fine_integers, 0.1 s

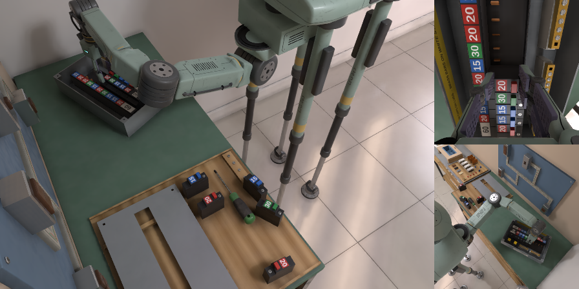R 615 -319 91, 0 0 -100, -94 -33 0, 39. Base. Camera 792 680 923, -32 -51 -80, -84 54 -1
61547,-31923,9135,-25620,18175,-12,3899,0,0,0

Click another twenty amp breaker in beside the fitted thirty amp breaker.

61609,-31835,7930,-25577,18158,-20,3014,-4,0,0
